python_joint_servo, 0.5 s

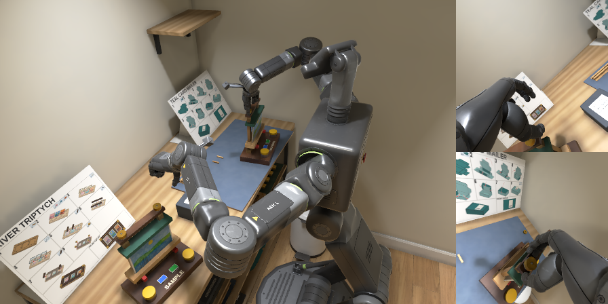R joints 120 51 -116 116 75 -102 124, 434 -307 1117, 0 -1 -100, 42 -91 1, 39, tips 13 19 124, 25 72 125, 6 74 126, -10 40 60, -22 39 55. L joints 134 76 -122 125 70 -52 46, 457 286 1176, 26 -5 -96, -94 20 -26, 55, tips 15 -12 124, 24 -82 125, 7 -82 125, -10 -40 66, -22 -39 60. Torso joints 372. Base. Camera -129 891 1860, 40 -70 -59, -89 -45 -7
right.servo_j([2.101, 0.884, -2.029, 2.022, 1.315, -1.778, 2.159])
right.gripper.move(0.039)
right.move_thumb(0.013, 0.019, 0.124)
right.move_index(0.025, 0.072, 0.125)
right.move_middle(0.006, 0.074, 0.126)
right.move_ring(-0.010, 0.040, 0.060)
right.move_little(-0.022, 0.039, 0.055)
left.servo_j([2.337, 1.318, -2.121, 2.173, 1.217, -0.914, 0.801])
left.gripper.move(0.055)
left.move_thumb(0.015, -0.012, 0.124)
left.move_index(0.024, -0.082, 0.125)
left.move_middle(0.007, -0.082, 0.125)
left.move_ring(-0.010, -0.040, 0.066)
left.move_little(-0.022, -0.039, 0.060)
torso.move(0.372)
base.move(0.000, 0.000, 0.000)

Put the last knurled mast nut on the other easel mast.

right.servo_j([2.152, 0.926, -2.001, 1.996, 1.335, -1.799, 2.035])
right.gripper.move(0.040)
right.move_thumb(0.015, 0.019, 0.124)
right.move_index(0.024, 0.074, 0.125)
right.move_middle(0.006, 0.074, 0.125)
right.move_ring(-0.010, 0.040, 0.064)
right.move_little(-0.022, 0.039, 0.059)
left.move_index(0.023, -0.082, 0.125)
left.move_middle(0.007, -0.083, 0.125)
left.move_little(-0.021, -0.039, 0.060)
